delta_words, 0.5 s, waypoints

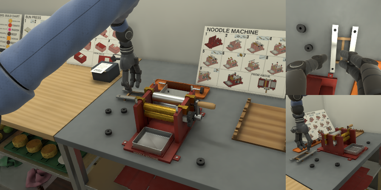R -124 673 1184, 0 100 -1, 40 1 92, 31, tips 0 -27 176, 15 26 178, -15 26 178. Base. Camera 760, -6 52 85, 99 11 0

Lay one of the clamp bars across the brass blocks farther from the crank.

R down 41 away 1 tipaway 1 close 1t500500500i500500500m500500500 B500500500
